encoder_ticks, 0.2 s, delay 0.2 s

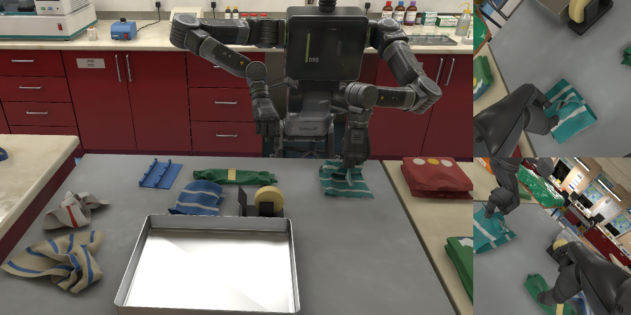R joints 112 61 -125 126 36 -46 77, 474 -206 927, 19 5 -98, 95 25 20, 54, tips 15 -1 124, 15 94 126, 6 44 74, -10 40 66, -22 39 60. L joints 69 13 -64 79 53 -97 52, 509 23 876, -43 3 -90, -90 6 43, 0, tips 15 -38 123, 16 -54 125, 7 -45 63, -10 -42 56, -22 -42 51. Torso joints 277. Base. Camera 1579 -262 1520, -86 -4 -51, -5 100 0
3323,2737,630,3485,2456,1519,2928,54,15,-1,124,15,94,126,6,44,74,-10,40,66,-22,39,60,2835,2197,1324,2952,2654,943,2639,0,15,-38,123,16,-54,125,7,-45,63,-10,-42,56,-22,-42,51,277,0,0,2048

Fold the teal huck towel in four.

3323,2737,630,3485,2456,1519,2928,54,15,-1,124,15,94,126,6,44,74,-10,40,66,-21,39,60,2849,2143,1326,2791,2688,954,2553,0,16,-50,119,18,-42,120,7,-45,63,-10,-42,56,-21,-41,51,277,0,0,2048
